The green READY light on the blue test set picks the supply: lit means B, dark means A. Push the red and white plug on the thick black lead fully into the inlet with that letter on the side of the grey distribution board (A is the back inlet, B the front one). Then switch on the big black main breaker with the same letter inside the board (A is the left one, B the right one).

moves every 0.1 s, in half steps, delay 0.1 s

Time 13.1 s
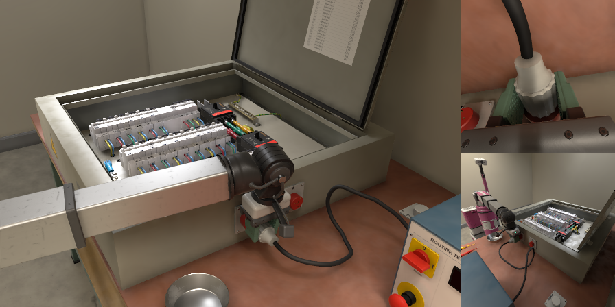C530 R519661450493599510414500448042e499614435

hold
R499500503503500501510
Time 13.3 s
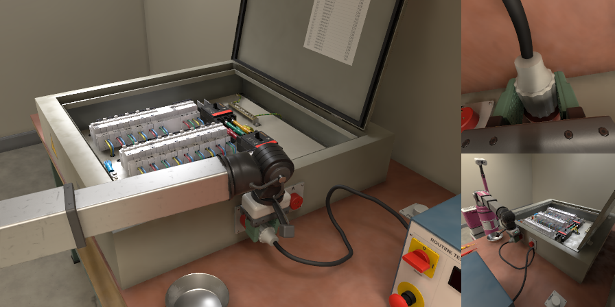C530 R519661450493599511414500448042e499614435

R499500503503500501505
hold
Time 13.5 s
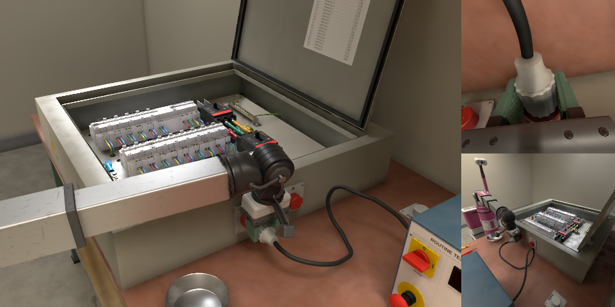C530 R519661450493599511415500448052e499614435

hold
R500498500
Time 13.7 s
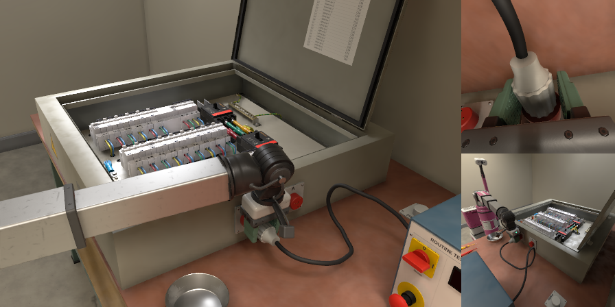C530 R519661450493599511415500448047e499614434

hold
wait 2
R499472498500502500524
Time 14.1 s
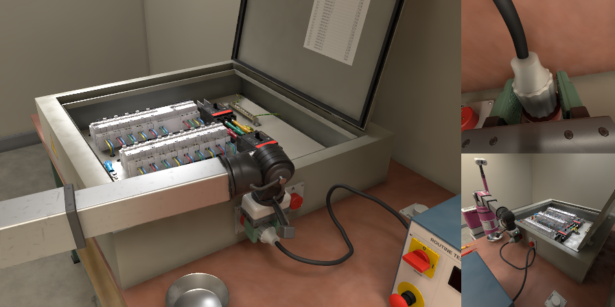C530 R519661450493599512415500448047e499614434

R501444497
R503418496499500498500
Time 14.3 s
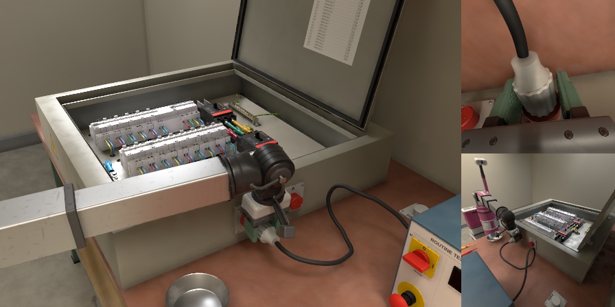C530 R519657450493599512414500448071e499609434

R505404497496500497500
R504398507
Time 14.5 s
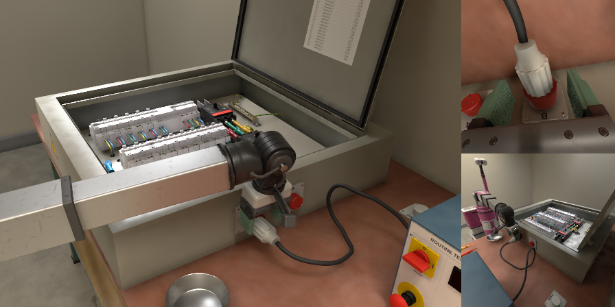C530 R519648449493599511414500448071e499600434

R506402524496500497500
R509422554496500497500
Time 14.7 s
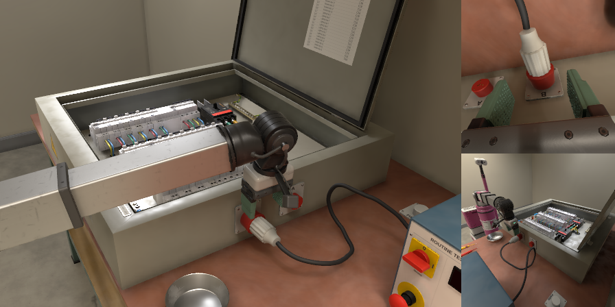C530 R520637450494599510414500449071e500590437

R512446581496500497500
R513474601496500497500
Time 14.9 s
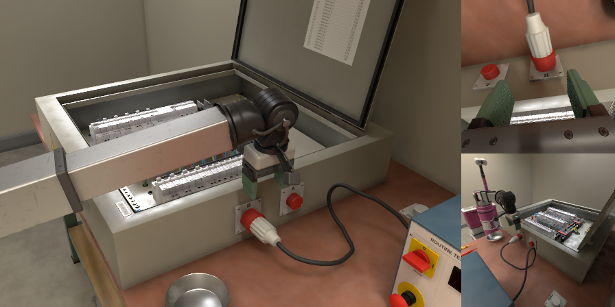C530 R521630457495600508414500448071e501584445

R512496608496500497500
R513508610497500499500
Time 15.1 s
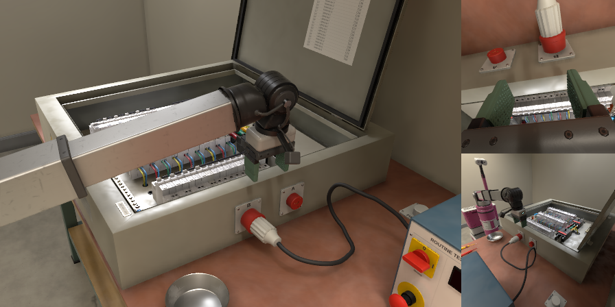C530 R522628468496600507414500448071e502584456

R513510610497500499500
R511510611497500499500
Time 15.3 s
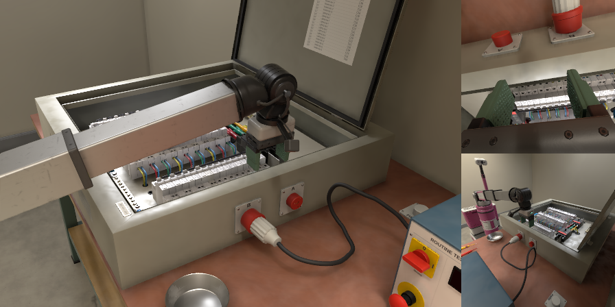C530 R524629480497600506414500448071e504585468

R510510609496500497500
R511508611
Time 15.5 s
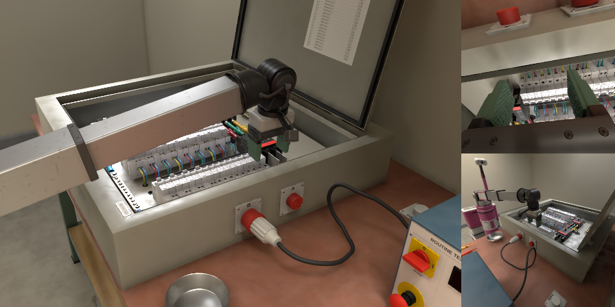C530 R525630492497600504414500448071e505586480

R513508610499500498500
R512510608497498499500
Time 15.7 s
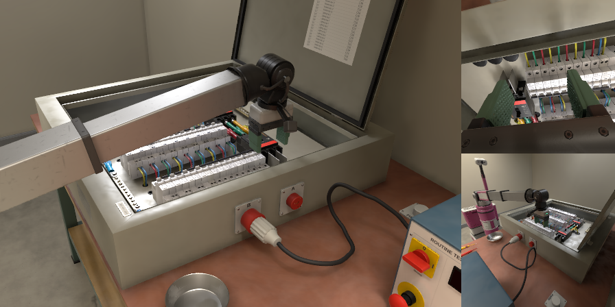C530 R526631504498600503414500449071e507587491

R510510609496498497500
R511508606
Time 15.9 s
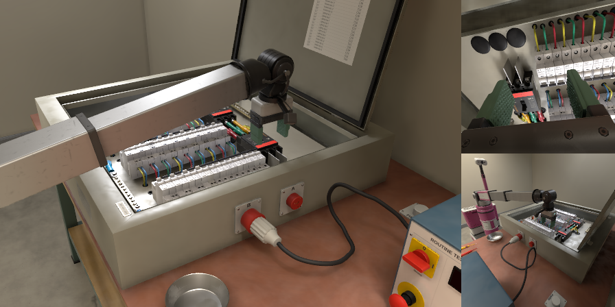C530 R527632516498600502415500448071e508588503

R511508602499500498500
R509506580499500498500
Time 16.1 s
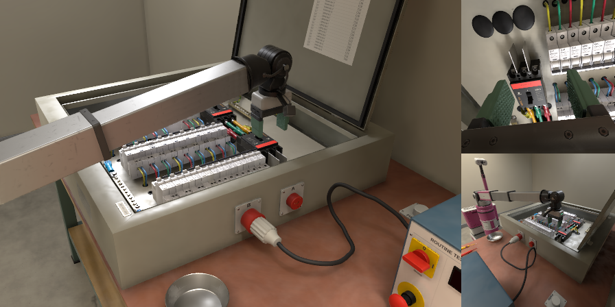C530 R529634527499600501415500448071e509589514

R507504559499500498500
R506500529
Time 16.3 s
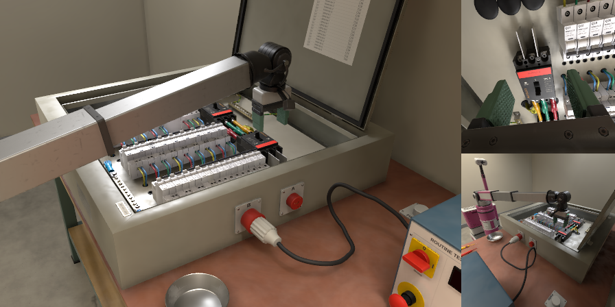C530 R529634535500600500415500448071e510589520

hold
R497498499500500500500
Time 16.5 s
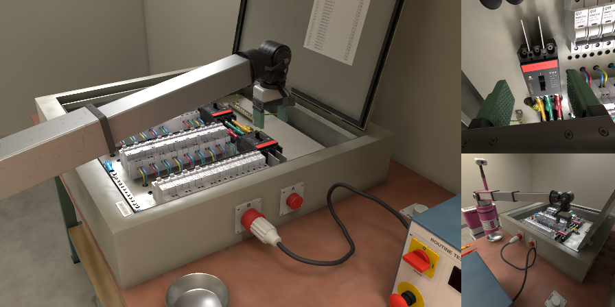C530 R530635538500600500415500448071e510589521

hold
R497498504500500500460
